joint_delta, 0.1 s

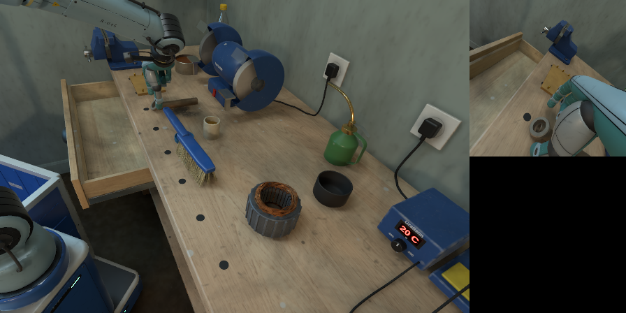R joints -64 -7 23 101 42 58 -92, 363 504 925, 0 0 -100, -71 71 0, 48, tips 18 12 148, 18 105 149, 7 52 89, -12 48 79, -25 46 71. Camera 815 -197 1378, -18 75 -64, 95 30 9

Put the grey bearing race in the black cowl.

R500501508506507489488486t500510500i500490500m500500500r500500500l501500500
